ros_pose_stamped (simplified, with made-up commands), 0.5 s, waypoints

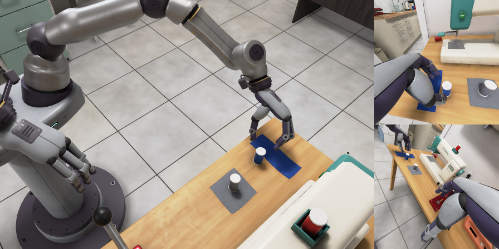R 464 0 246, 0 0 -100, 91 42 0, 106, tips 16 -12 136, 28 115 137, 5 116 138, -18 116 134. L 683 478 73, 17 -47 -87, -94 -34 0, 54, tips 17 -16 136, 26 -86 138, 5 -87 138, -15 -87 134. Camera 896 -64 815, -44 45 -78, 72 70 0
right_pose: {position: {x: 0.4637, y: 0.0001, z: 0.2456}, orientation: {x: -0.536, y: -0.844, z: 0.000, w: 0.000}}
right_gripper: {position: 0.1056}
right_thumb: {thumb_x: 0.0164, thumb_y: -0.0121, thumb_z: 0.1357}
right_index: {index_x: 0.0284, index_y: 0.1147, index_z: 0.1373}
right_middle: {middle_x: 0.0055, middle_y: 0.1157, middle_z: 0.1379}
right_ring: {ring_x: -0.0176, ring_y: 0.1158, ring_z: 0.1339}
left_pose: {position: {x: 0.6825, y: 0.4780, z: 0.0734}, orientation: {x: 0.791, y: -0.555, z: 0.209, w: 0.148}}
left_gripper: {position: 0.0538}
left_thumb: {thumb_x: 0.0165, thumb_y: -0.0162, thumb_z: 0.1363}
left_index: {index_x: 0.0257, index_y: -0.0862, index_z: 0.1376}
left_middle: {middle_x: 0.0055, middle_y: -0.0868, middle_z: 0.1379}
left_ring: {ring_x: -0.0150, ring_y: -0.0867, ring_z: 0.1341}

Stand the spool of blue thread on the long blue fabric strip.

right_pose: {position: {x: 0.4637, y: 0.0000, z: 0.2456}, orientation: {x: -0.536, y: -0.844, z: 0.000, w: 0.000}}
left_pose: {position: {x: 0.6893, y: 0.4509, z: 0.0325}, orientation: {x: 0.791, y: -0.556, z: 0.208, w: 0.148}}
left_gripper: {position: 0.0537}
left_thumb: {thumb_x: 0.0166, thumb_y: -0.0163, thumb_z: 0.1363}
left_index: {index_x: 0.0254, index_y: -0.0863, index_z: 0.1376}
left_middle: {middle_x: 0.0055, middle_y: -0.0868, middle_z: 0.1378}
left_ring: {ring_x: -0.0154, ring_y: -0.0869, ring_z: 0.1342}
